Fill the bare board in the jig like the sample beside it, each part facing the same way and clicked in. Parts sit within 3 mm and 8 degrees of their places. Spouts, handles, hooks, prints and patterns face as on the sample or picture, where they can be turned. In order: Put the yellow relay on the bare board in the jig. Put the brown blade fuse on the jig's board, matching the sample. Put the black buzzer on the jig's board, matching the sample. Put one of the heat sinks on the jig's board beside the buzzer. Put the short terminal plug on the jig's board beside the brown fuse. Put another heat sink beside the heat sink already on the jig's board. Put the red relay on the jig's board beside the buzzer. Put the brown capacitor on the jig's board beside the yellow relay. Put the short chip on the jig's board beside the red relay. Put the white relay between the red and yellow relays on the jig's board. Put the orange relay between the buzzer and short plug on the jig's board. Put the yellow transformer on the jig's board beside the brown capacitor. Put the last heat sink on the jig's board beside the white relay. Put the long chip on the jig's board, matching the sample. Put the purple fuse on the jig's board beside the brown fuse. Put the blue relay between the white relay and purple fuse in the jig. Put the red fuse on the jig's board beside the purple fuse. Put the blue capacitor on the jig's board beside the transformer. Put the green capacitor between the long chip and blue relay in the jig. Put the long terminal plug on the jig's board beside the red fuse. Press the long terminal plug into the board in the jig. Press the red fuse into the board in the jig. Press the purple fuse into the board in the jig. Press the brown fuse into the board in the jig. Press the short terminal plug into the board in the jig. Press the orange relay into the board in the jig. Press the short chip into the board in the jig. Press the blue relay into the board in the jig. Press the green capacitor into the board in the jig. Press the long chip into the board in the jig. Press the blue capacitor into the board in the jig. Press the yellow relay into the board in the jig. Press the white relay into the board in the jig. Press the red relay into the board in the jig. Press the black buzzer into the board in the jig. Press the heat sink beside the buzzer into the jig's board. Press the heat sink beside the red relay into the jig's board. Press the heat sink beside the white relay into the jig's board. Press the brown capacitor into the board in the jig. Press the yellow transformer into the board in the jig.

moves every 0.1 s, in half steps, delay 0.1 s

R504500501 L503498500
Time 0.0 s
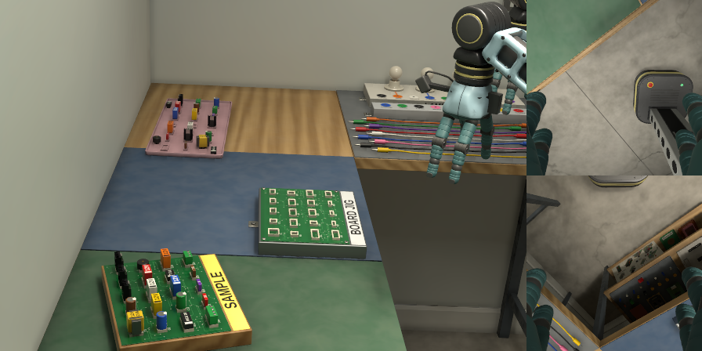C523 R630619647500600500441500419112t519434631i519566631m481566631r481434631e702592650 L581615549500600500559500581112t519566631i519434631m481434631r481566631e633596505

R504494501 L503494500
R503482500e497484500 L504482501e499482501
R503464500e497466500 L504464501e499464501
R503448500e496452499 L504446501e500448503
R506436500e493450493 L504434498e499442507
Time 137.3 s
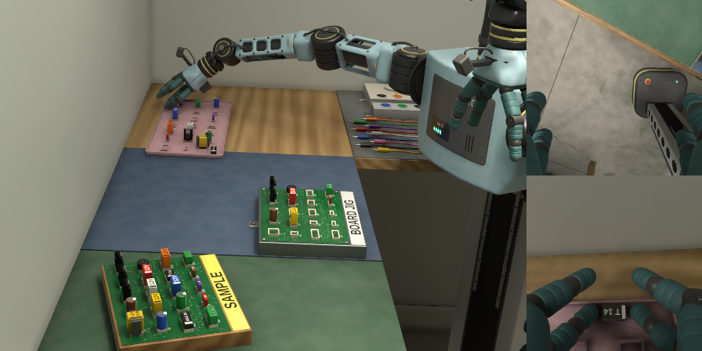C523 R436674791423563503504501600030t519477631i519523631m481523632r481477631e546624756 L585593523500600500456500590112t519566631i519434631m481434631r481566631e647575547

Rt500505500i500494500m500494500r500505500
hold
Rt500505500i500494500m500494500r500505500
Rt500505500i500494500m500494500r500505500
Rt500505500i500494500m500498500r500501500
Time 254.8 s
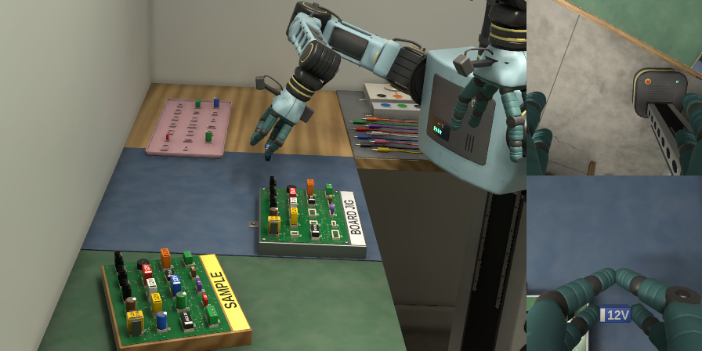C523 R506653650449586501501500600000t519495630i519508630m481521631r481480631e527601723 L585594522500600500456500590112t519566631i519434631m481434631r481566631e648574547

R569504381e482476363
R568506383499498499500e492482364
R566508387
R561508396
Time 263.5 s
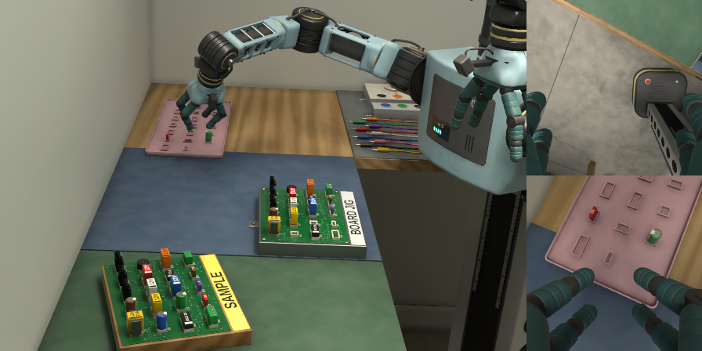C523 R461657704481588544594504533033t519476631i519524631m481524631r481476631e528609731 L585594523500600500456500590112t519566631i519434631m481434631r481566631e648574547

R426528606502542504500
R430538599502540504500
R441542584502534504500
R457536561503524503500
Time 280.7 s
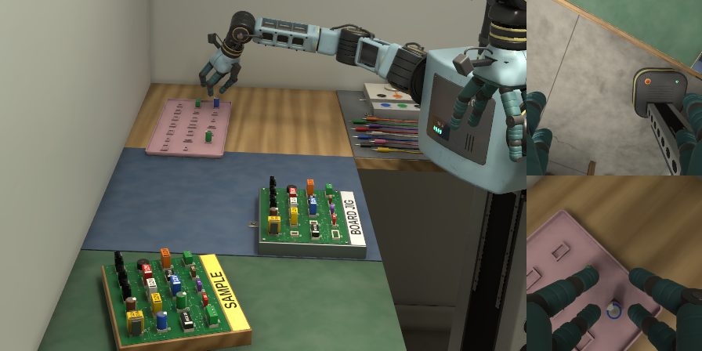C523 R469667796465587535572501570025t519480631i519520631m481520631r481480631e564626766 L585593523500600500456500590112t519566631i519434631m481434631r481566631e648574547

hold
R501514499
R501526499500502500500
R503530500
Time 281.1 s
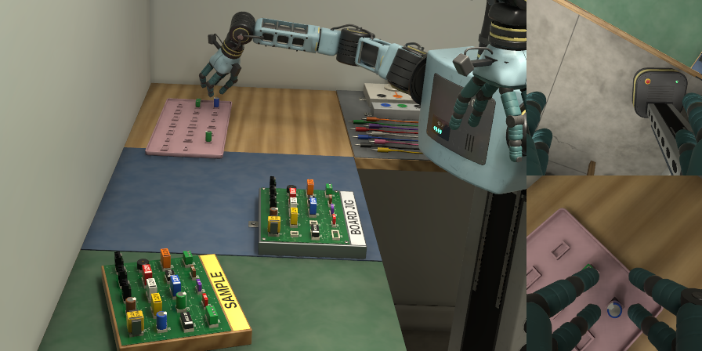C523 R469668796465587535572501569025t519480631i519520631m481520631r481480631e564626766 L585593523500600500456500590112t519566631i519434631m481434631r481566631e648574547

R503524500
R503514500
hold
hold
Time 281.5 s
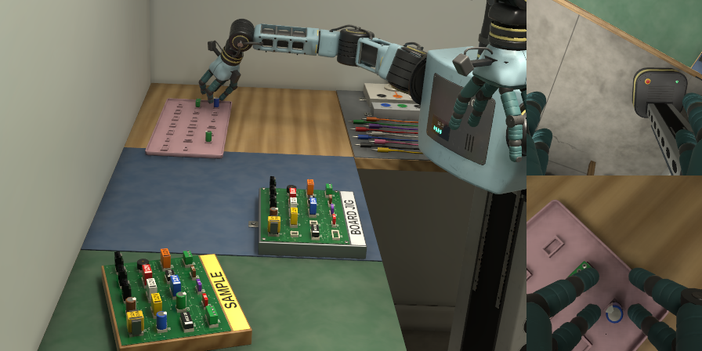C523 R469672796466587535573501569025t519480631i519520631m481520631r481480631e564626766 L585593523500600500456500590112t519566631i519434631m481434631r481566631e648574547

hold
Rt500505500i500496500m500495500r500506500
hold
Rt500505500i500496500m500495500r500506500
Rt500505500i500496500m500495500r500506500
Rt500505500i500496500m500495500r500506500
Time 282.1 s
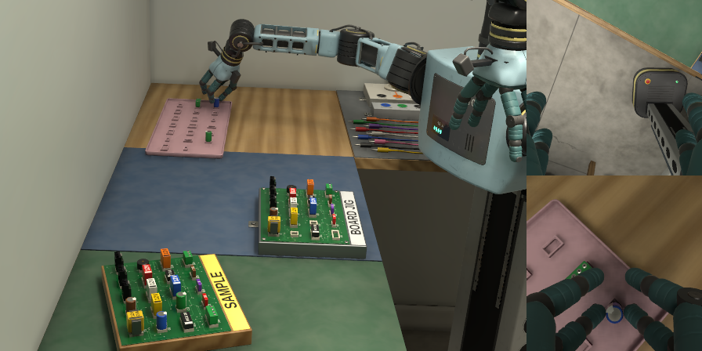C523 R469672796466587535572501569016t519484631i519517631m481516631r481485631e564626766 L585593523500600500456500590112t519566631i519434631m481434631r481566631e648574547

Rt500505500i500496500m500500499r500501499
Rt500505500i500496500m500500499r500500499
Rt500505500i500496500
Rt500505500i500496500
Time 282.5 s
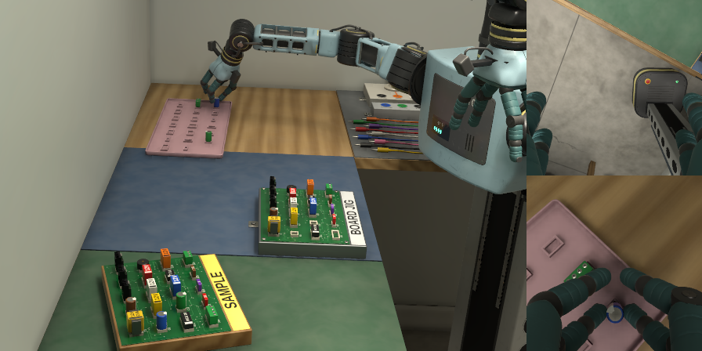C523 R469672796465587535572501569004t519491631i519512631m481516631r481485632e564626766 L585593523500600500456500590112t519566631i519434631m481434631r481566631e648574547

Ri500496500
Ri500496500
Ri500495500
Rt500503498i500496498m500496498r500505498
Rt500504498i500496497m500495498r500506498
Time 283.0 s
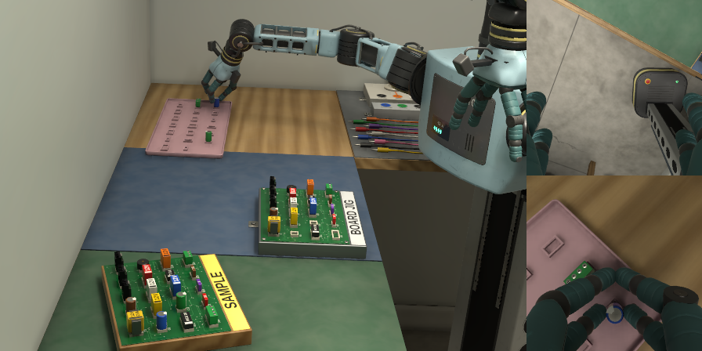C523 R469672796465587535572501569000t519495631i519508632m481516631r481486631e564626766 L585593523500600500456500590112t519566631i519434631m481434631r481566631e648574547

R503492500
R503464497500498500500i500496498m500496499e499504499
R505434488500496500500e499506499
R511412461501484499500
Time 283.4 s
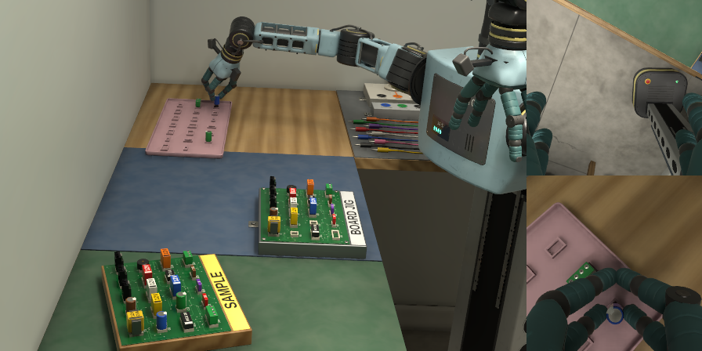C523 R469667795465587535572501570000t519495631i519508631m481515631r481487631e564627766 L585593523500600500456500590112t519566631i519434631m481434631r481566631e648574547

R516410433500472500500
R523428407500460500500
R524452391500454500500
R527476386501452499500
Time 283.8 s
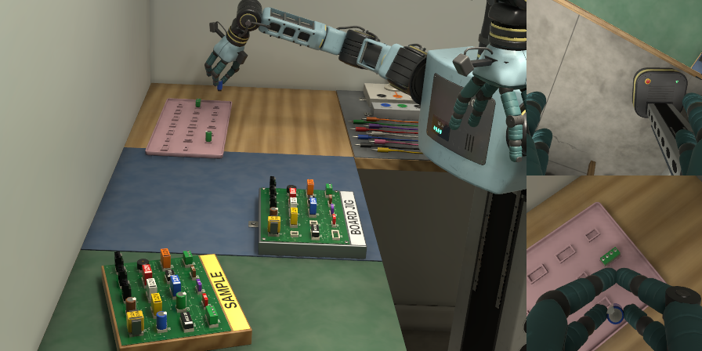C523 R472654781458587528556501583000t519496631i519508631m481515631r481487631e568628768 L585594523500600500456500590112t519566631i519434631m481434631r481566631e648574547

R527490383500450500500e527518506
R528498381499450499500
R528498381499448499500
R528500381499450499500
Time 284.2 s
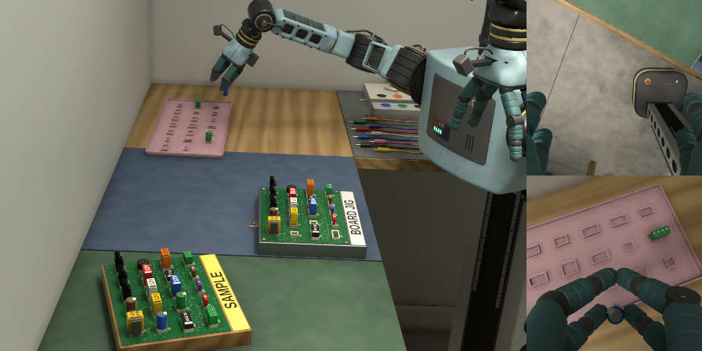C523 R476653761452587515530500595000t519496631i519508631m481515631r481487631e573631769 L585593523500600500456500590112t519566631i519434631m481434631r481566631e647574547

R528500381499450499500e506510500
R529502380499450499500t500502499
R529500380499448499500i500496499
R529500380499448499500
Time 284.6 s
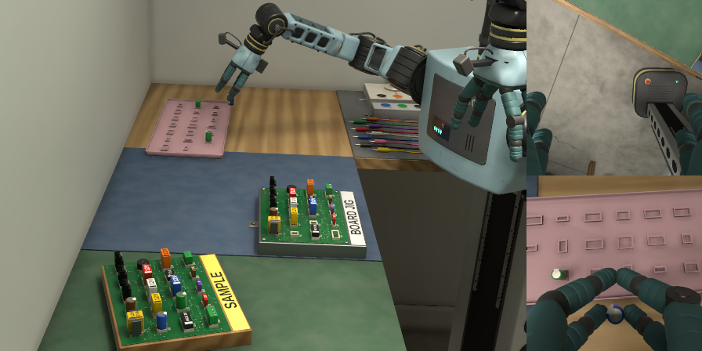C523 R480653740450587501501499600000t519495631i519508631m481515631r481487631e573632769 L585594523500600500456500590112t519566631i519434631m481434631r481566631e647574547

R529500380499448499500
R531500381499448499500
R531500381497448500500e474494493
R531502381499450499500
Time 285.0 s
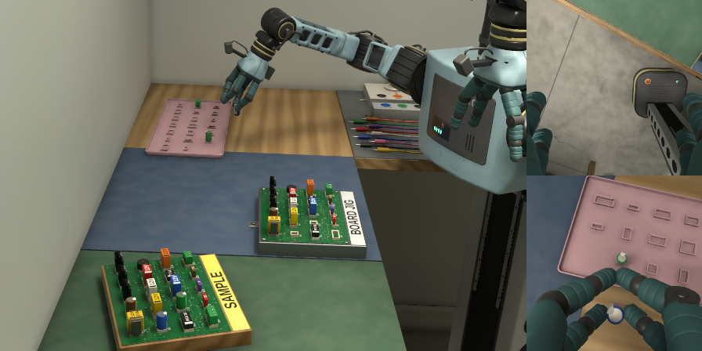C523 R485653720452587486471499596000t519495631i519508631m481515631r481487631e571630768 L585594523500600500456500590112t519566631i519434631m481434631r481566631e648574547

R531502381499450499500i500497498
R531500381499450499500
R532500380499448499500
R532500380497448500500
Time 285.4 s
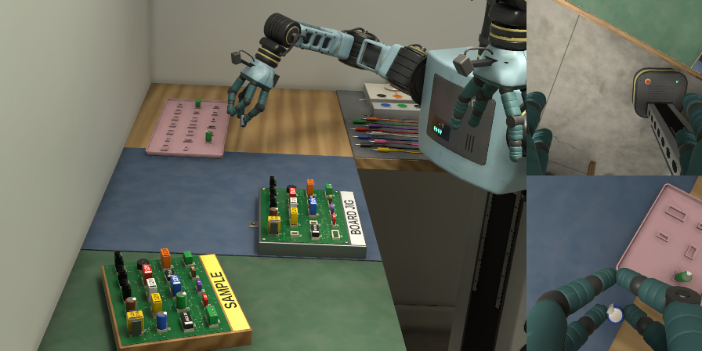C523 R490653699459587473444499583000t519495631i519508630m481515631r481487631e564627766 L585594523500600500456500590112t519566631i519434631m481434631r481566631e648574547

R534500381497448500500
R532502383499450499500
R534502384499450499500
R532502383499450499500
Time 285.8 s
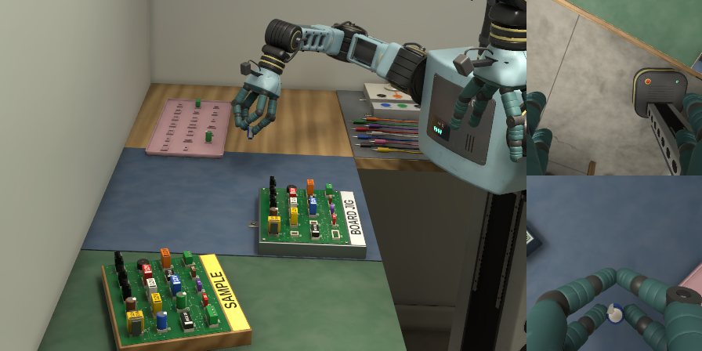C523 R495653678468587462422499563000t519495631i519509630m481515631r481487631e554621762 L585594523500600500456500590112t519566631i519434631m481434631r481566631e648574547

R534500384499448499500
R534500384499448499500e433458443
R534500384499448499500
R534500384497450500500
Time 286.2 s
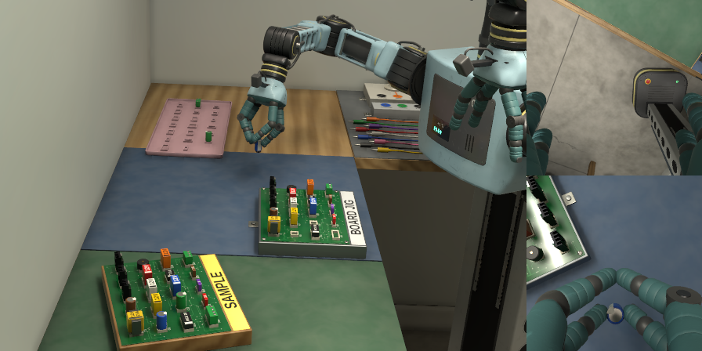C523 R501653658482587455407499536000t519495631i519509630m481515631r481487631e542614752 L585594523500600500456500590112t519566631i519434631m481434631r481566631e648574547

R534500384497450500500
R534500384499450499500
R534500384499450499500e443470406
R534500384497450497500
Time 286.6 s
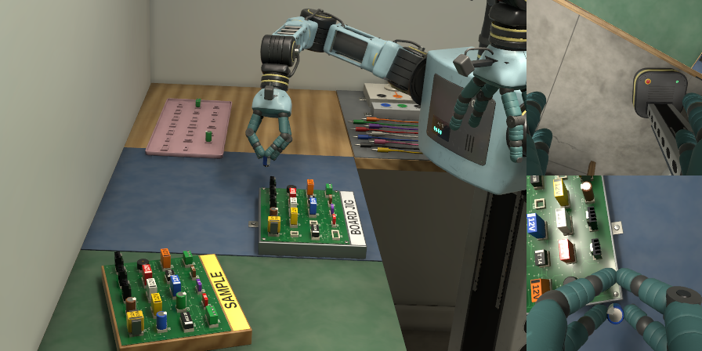C523 R507653638496587452400500507000t519495631i519509630m481515631r481487631e532609738 L585594523500600500456500590112t519566631i519434631m481434631r481566631e648574548

R532500386497450500500
R534500387497450500500
R534502387497450500500
R534502387499450499500
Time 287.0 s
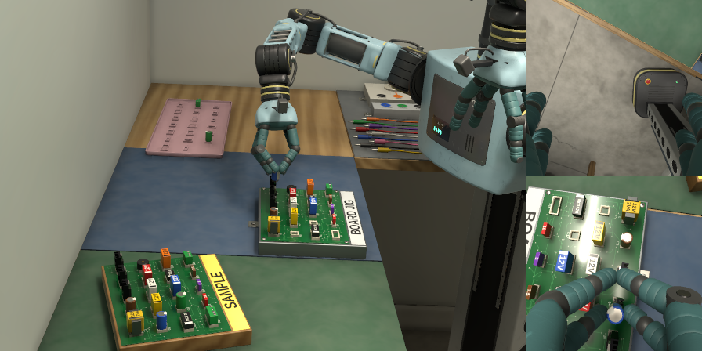C523 R512653619511587452403500477000t519495631i519509630m481515631r481487631e524607719 L585594522500600500456500590112t519566631i519434631m481434631r481566631e648574547

R534504387499450499500
R534506387497450500500e491510369
R534508390497452500500
R530510403497458500500
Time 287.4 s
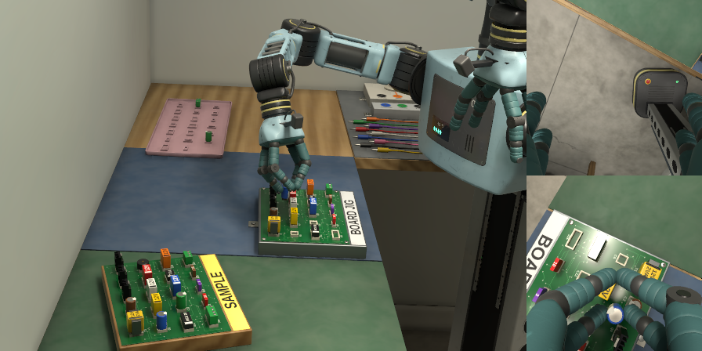C523 R517654602524587457412501453000t519495631i519509630m481515631r481487631e522608703 L585594522500600500456500590112t519566631i519434631m481434631r481566631e648574548

R525508423497466500500
R517508453497478500500
hold
hold
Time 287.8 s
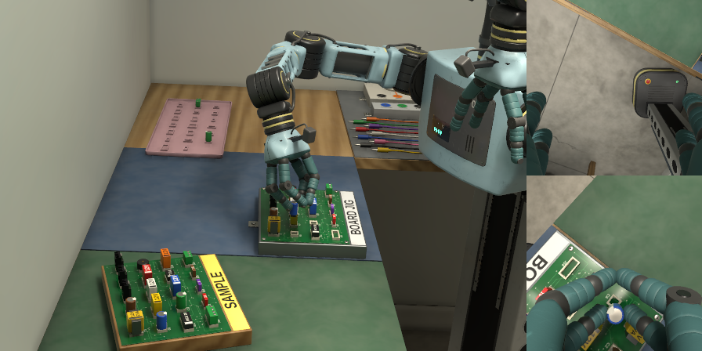C523 R521655589532587462423500436000t519495631i519509630m481515631r481487631e524611684 L585594522500600500456500590112t519566631i519434631m481434631r481566631e648574548

hold
R501498501
hold
hold
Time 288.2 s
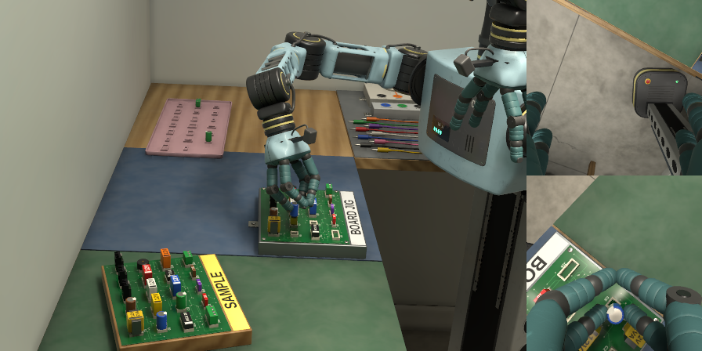C523 R521655589532587462423500436000t519495631i519509630m481515631r481487631e524611684 L585594522500600500456500590112t519566631i519434631m481434631r481566631e648574548

hold
R505506507500492500500
R506514508497486500500
R507528507497486500500
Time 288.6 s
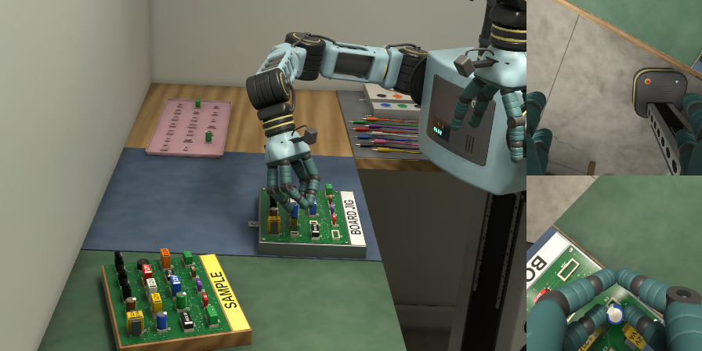C523 R521656589533587462425500433000t519495631i519509630m481515631r481487631e524612684 L585594522500600500456500590112t519566631i519434631m481434631r481566631e648574548

R504538504
R503538506
R502532504
R502524504
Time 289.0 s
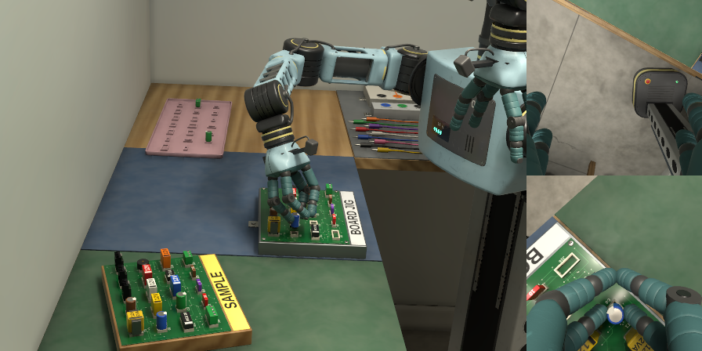C523 R522662589534586463428499431000t519495631i519509630m481515631r481487631e523615684 L585594522500600500456500590112t519566631i519434631m481434631r481566631e648574548

R500516503
R500510503
R500506503
hold
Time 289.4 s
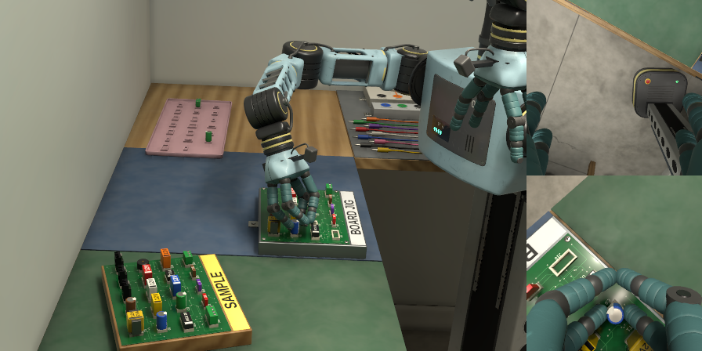C523 R522665589534586463428499431000t519495631i519509630m481515631r481487631e523616684 L585594522500600500456500590112t519566631i519434631m481434631r481566631e648574548

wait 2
Rt500498499i500500499m500497499r500502499
Rt500491500i500506500m500501500r500498500
Rt500487501i500510501m500502501r500496501
Rt500489501m500503500r500496500
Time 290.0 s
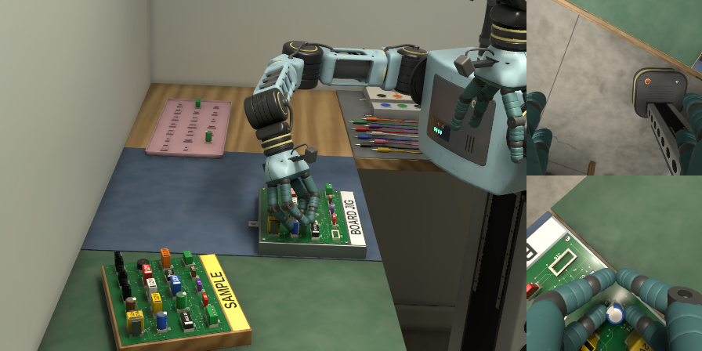C523 R522665589534586463428499431005t519490630i519511630m481516631r481485631e523616684 L585594522500600500456500590112t519566631i519434631m481434631r481566631e648574548

Rm500502500
hold
Ri500501500r500499500
hold
hold
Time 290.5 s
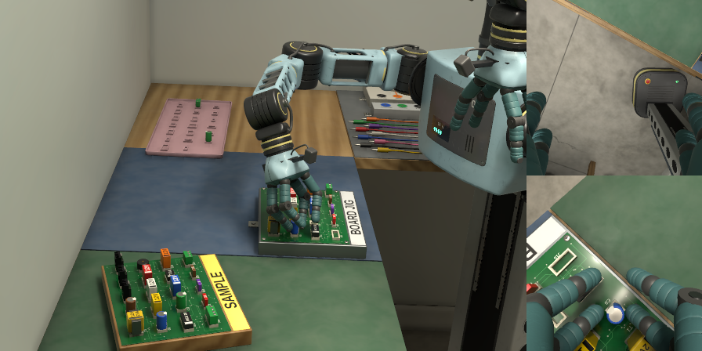C523 R522665589534586463428499431021t519481631i519518631m481518631r481482631e523616684 L585594522500600500456500590112t519566631i519434631m481434631r481566631e648574548

R501496501t500501500
R502480504
R498464511500504500500
R485456546500514500500
R468460585500528500500e487470591
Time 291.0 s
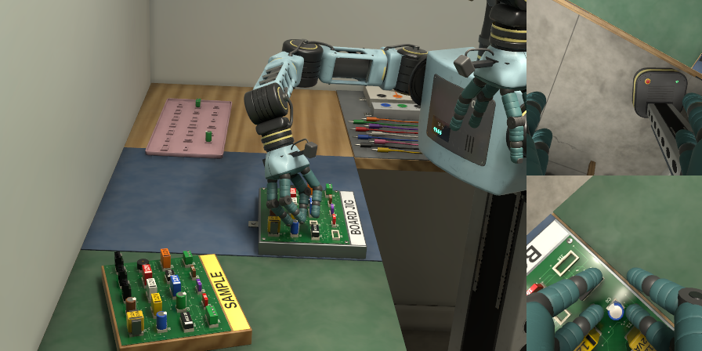C523 R521661591533586462426499433020t519482631i519518631m481518631r481482631e523614687 L585594522500600500456500590112t519566631i519434631m481434631r481566631e648574548

R456472615500538500500
R453482628501542499500
R451492632501542499500
R451496632501544499500
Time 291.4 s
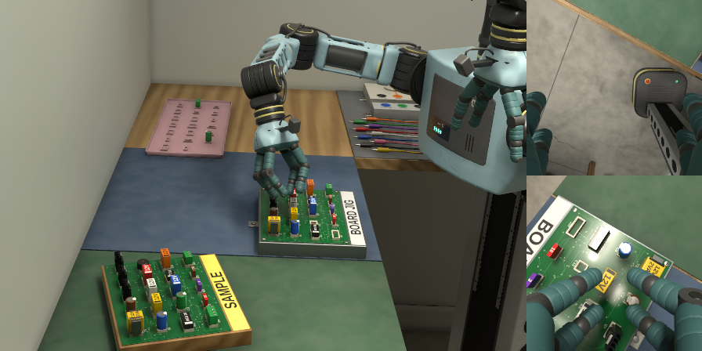C523 R513657611523586455412499452020t519482631i519518631m481518631r481482631e522611710 L585594523500600500456500590112t519566631i519434631m481434631r481566631e648574547

R451498629501544499500
R451500629501544499500e539504620
R451502632501544499500e544508609
R450500631501544499500e551512604
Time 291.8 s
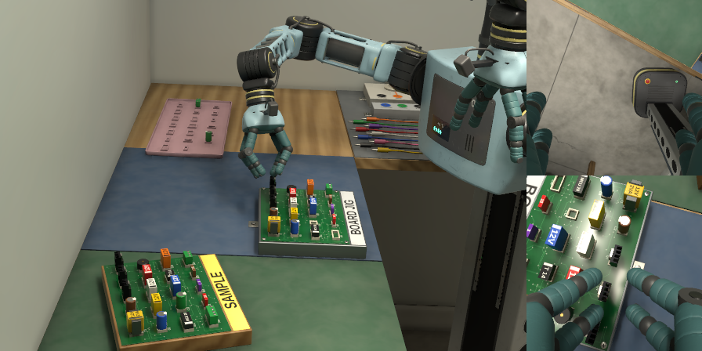C523 R503657633511586450403499477020t519482631i519518631m481518631r481482631e527612731 L585594522500600500456500590112t519566631i519434631m481434631r481566631e648574547

R451500632501542499500e555516594
R451500629501542499500e557518585
R451500629501542499500
R451502629503544500500
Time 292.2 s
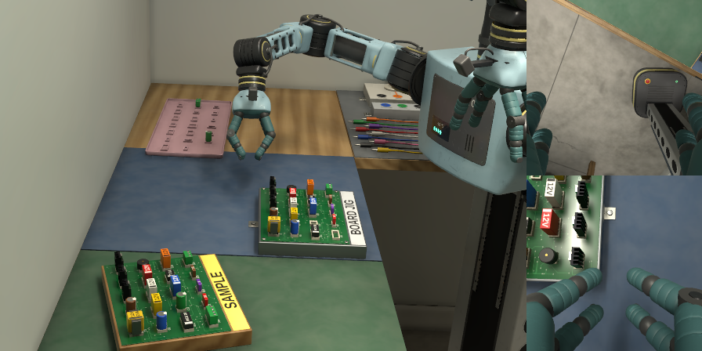C523 R494656656499586449400500503020t519482631i519518631m481518631r481482631e537615747 L585594523500600500456500590112t519566631i519434631m481434631r481566631e648574547

R451502629503544500500
R451500629503544500500
R450500631501544499500
R451500629500544500500
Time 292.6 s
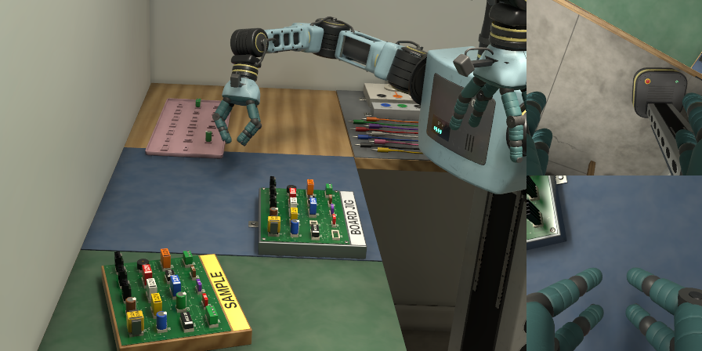C523 R485656678486586451404500528020t519482631i519518631m481518631r481482631e548619757 L585594523500600500456500590112t519566631i519434631m481434631r481566631e648574547

R453502631500544500500
R453504631503542500500
R453512628503542500500
R454524624501542499500
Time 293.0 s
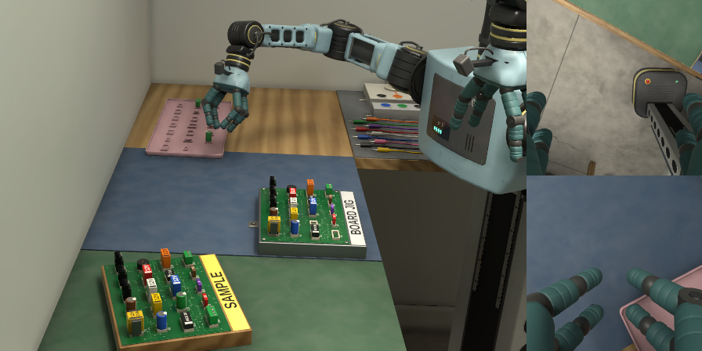C523 R476657700475586456414501552020t519482631i519518631m481518631r481482631e555622762 L585593523500600500456500590112t519566631i519434631m481434631r481566631e648574547

R457536618500540500500
R460542608501536501500e522514509
R472540583501528501500e514512505
R481530559501520501500e509508502
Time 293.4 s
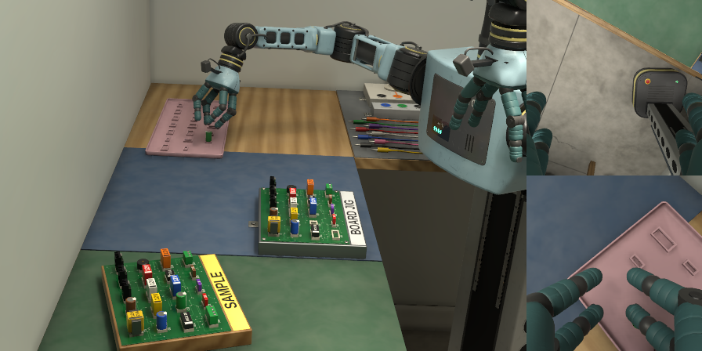C523 R470663717467586462426501567020t519482631i519518631m481518631r481482631e559623764 L585594523500600500456500590112t519566631i519434631m481434631r481566631e648574547

R491518530e506504500
hold
hold
hold
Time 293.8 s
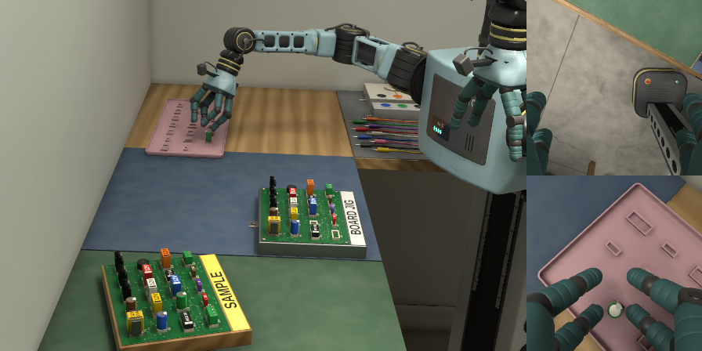C523 R467667722464586464431501572020t519482631i519518631m481518631r481482631e560625765 L585594523500600500456500590112t519566631i519434631m481434631r481566631e648574547

hold
R501512501500502500500t500498500i500502500m500502500r500498500
R500526500
R501530501t500498500
R501524499
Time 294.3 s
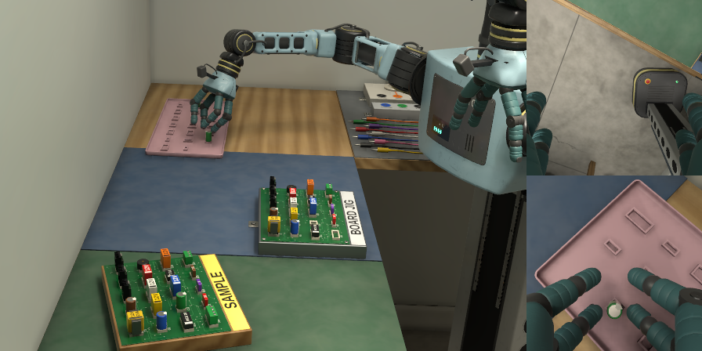C523 R467669723464586465431501573023t519481631i519520631m481520631r481481631e560625765 L585594523500600500456500590112t519566631i519434631m481434631r481566631e648574547

R503514500
hold
hold
hold
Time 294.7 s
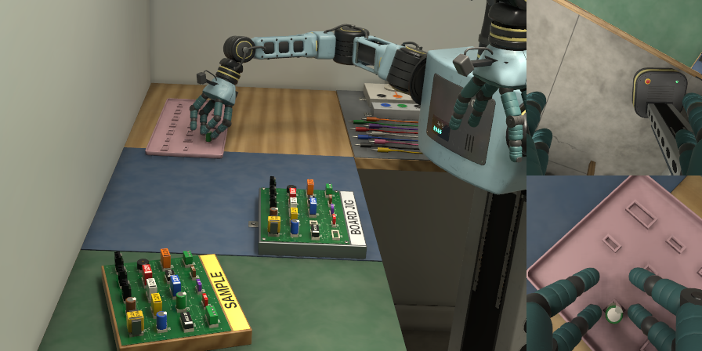C523 R467672722464586465431501573024t519480631i519520631m481520631r481480631e560625765 L585594523500600500456500590112t519566631i519434631m481434631r481566631e648574547

Rt500505500i500495500m500495500r500505500
hold
Rt500505500i500495500m500495500r500505500
Rt500506500i500495500m500495500r500505500
Rt500505500i500495500m500495500r500505500
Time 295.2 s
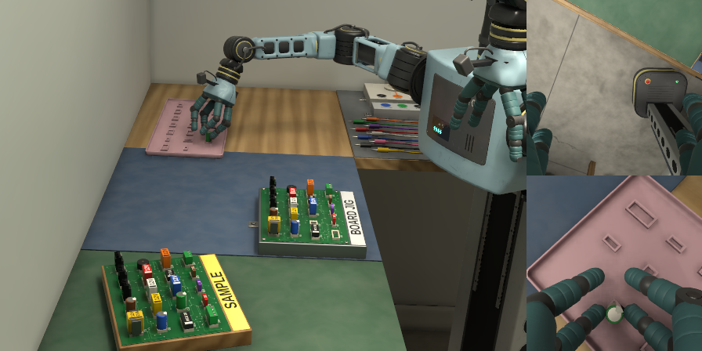C523 R467672723464586465431501573014t519485631i519515631m481516631r481485631e560625765 L585594523500600500456500590112t519566631i519434631m481434631r481566631e648574547

Rt500506500i500495500m500501500r500499500
Rt500506500i500495500m500501500r500499500
Rt500506500i500495500
Ri500495500
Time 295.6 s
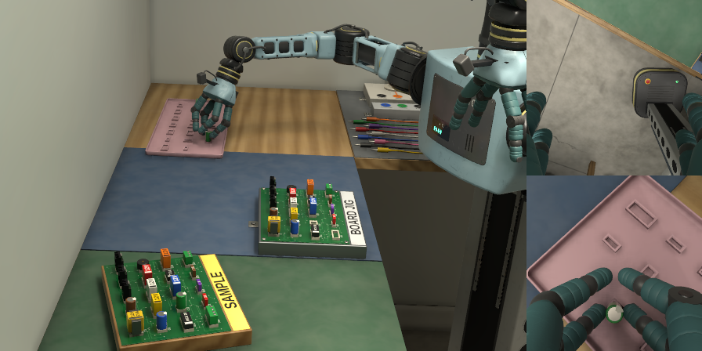C523 R467672723464586465431501573000t519493631i519510631m481516632r481484632e560625765 L585594523500600500456500590112t519566631i519434631m481434631r481566631e648574547

Rt500501499i500498499m500497499r500503499
Rt500505497i500492496m500490496r500510496
Rt500503498i500495497m500494498r500507498
R503492500i500496498
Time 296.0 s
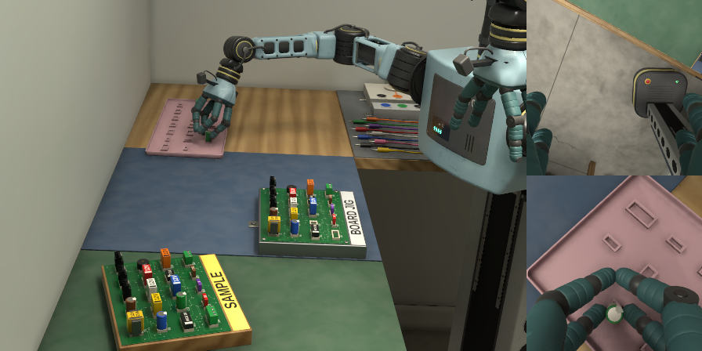C523 R467672722464586465431501573000t519495631i519508631m481515631r481486631e560625765 L585594523500600500456500590112t519566631i519434631m481434631r481566631e648574547

R501466499
R505438494500504500500r500505498
R512416478500516500500
R521410460500530500500
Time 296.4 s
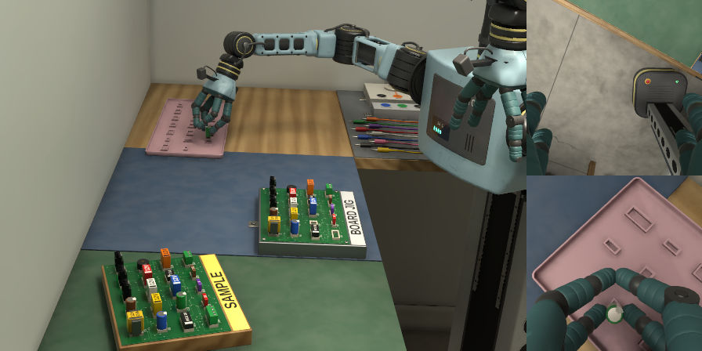C523 R468666722463586465432501574000t519495631i519508631m481515631r481486631e560624765 L585593523500600500456500590112t519566631i519434631m481434631r481566631e648574547

R528428444501542501500
R530454438500548500500
R533478435500550500500
R533490435500550500500t500502499i500497498
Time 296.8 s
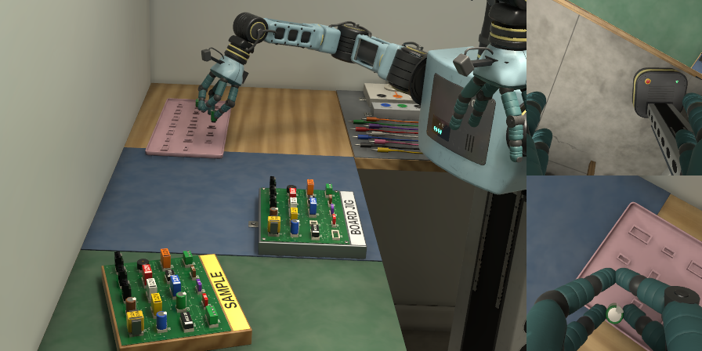C523 R472654713456586476452500588000t519495631i519508631m481514631r481486631e560623765 L585594523500600500456500590112t519566631i519434631m481434631r481566631e648574547

R534496436500548500500
R534498436499548501500
R534500436497550500500
R536500435499550499500
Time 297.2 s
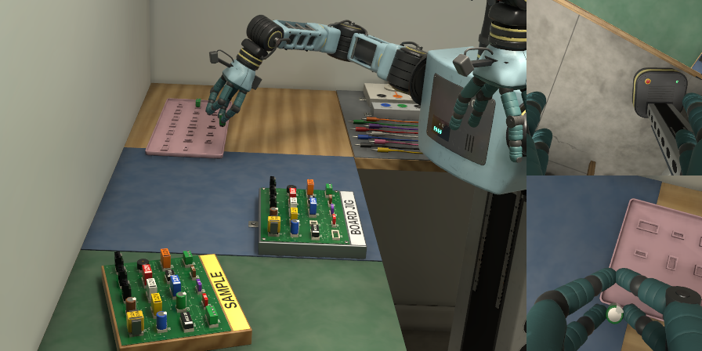C523 R477654702451586490480500598000t519495631i519508630m481514631r481486631e555621762 L585594523500600500456500590112t519566631i519434631m481434631r481566631e648574547

R534498436500550500500
R534498436500550500500e439472451
R534498436500550500500
R534498436500550500500
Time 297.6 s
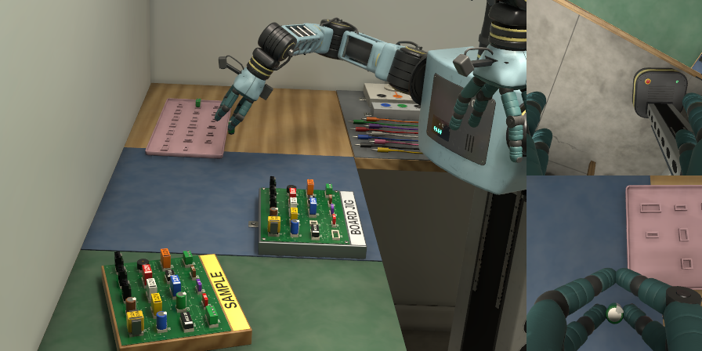C523 R483654691450586505510500600000t519495630i519508630m481514631r481486631e544617754 L585594523500600500456500590112t519566631i519434631m481434631r481566631e648574548

R537498436500550500500
R537500436500550500500
R537500436500550500500
R537500436500550500500
